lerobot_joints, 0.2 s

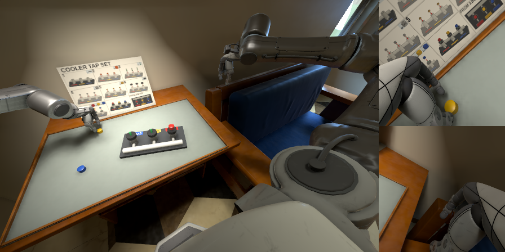R joints 69 105 -62 124 75 -65 61, 570 -482 228, 0 0 -100, 97 -26 0, 29, tips 14 20 134, 17 82 135, 7 47 80, -11 43 71. L joints 94 50 -101 75 -94 39 -141, 756 147 51, -1 0 -100, -97 23 1, 22, tips 14 -24 134, 16 -77 136, 7 -48 80, -11 -43 71. Torso joints 621. Base. Camera 127 -41 503, 62 -35 -70, -49 -87 0
{"right_j1.pos": 69.3, "right_j2.pos": 104.6, "right_j3.pos": -62.2, "right_j4.pos": 124.1, "right_j5.pos": 75.0, "right_j6.pos": -64.7, "right_j7.pos": 60.6, "right_grip.pos": 28, "right_thumb_x.pos": 13.5, "right_thumb_y.pos": 19.6, "right_thumb_z.pos": 133.7, "right_index_x.pos": 16.6, "right_index_y.pos": 81.9, "right_index_z.pos": 135.1, "right_middle_x.pos": 7.2, "right_middle_y.pos": 46.7, "right_middle_z.pos": 79.7, "right_ring_x.pos": -10.6, "right_ring_y.pos": 43.4, "right_ring_z.pos": 71.2, "left_j1.pos": 93.8, "left_j2.pos": 50.4, "left_j3.pos": -101.2, "left_j4.pos": 75.4, "left_j5.pos": -94.2, "left_j6.pos": 38.9, "left_j7.pos": -141.3, "left_grip.pos": 21, "left_thumb_x.pos": 14.2, "left_thumb_y.pos": -24.0, "left_thumb_z.pos": 134.0, "left_index_x.pos": 16.4, "left_index_y.pos": -76.9, "left_index_z.pos": 135.7, "left_middle_x.pos": 7.1, "left_middle_y.pos": -47.6, "left_middle_z.pos": 79.6, "left_ring_x.pos": -10.8, "left_ring_y.pos": -43.4, "left_ring_z.pos": 71.1, "t1.pos": 621.2, "forward.pos": 0.0, "left.pos": 0.0, "turn_left.pos": 0.0}

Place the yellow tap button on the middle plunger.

{"right_j1.pos": 69.3, "right_j2.pos": 104.6, "right_j3.pos": -62.2, "right_j4.pos": 124.1, "right_j5.pos": 75.0, "right_j6.pos": -64.7, "right_j7.pos": 60.6, "right_grip.pos": 28, "right_thumb_x.pos": 13.7, "right_thumb_y.pos": 18.8, "right_thumb_z.pos": 133.9, "right_index_x.pos": 16.7, "right_index_y.pos": 82.0, "right_index_z.pos": 135.1, "right_middle_x.pos": 7.2, "right_middle_y.pos": 46.7, "right_middle_z.pos": 79.8, "right_ring_x.pos": -10.6, "right_ring_y.pos": 43.7, "right_ring_z.pos": 70.6, "left_j1.pos": 93.3, "left_j2.pos": 50.1, "left_j3.pos": -101.4, "left_j4.pos": 75.3, "left_j5.pos": -95.2, "left_j6.pos": 38.2, "left_j7.pos": -140.5, "left_grip.pos": 21, "left_thumb_x.pos": 14.5, "left_thumb_y.pos": -23.9, "left_thumb_z.pos": 134.0, "left_index_x.pos": 16.3, "left_index_y.pos": -77.0, "left_index_z.pos": 135.7, "left_middle_x.pos": 7.1, "left_middle_y.pos": -47.6, "left_middle_z.pos": 79.3, "left_ring_x.pos": -10.8, "left_ring_y.pos": -43.4, "left_ring_z.pos": 71.2, "t1.pos": 621.2, "forward.pos": 0.0, "left.pos": 0.1, "turn_left.pos": 0.0}
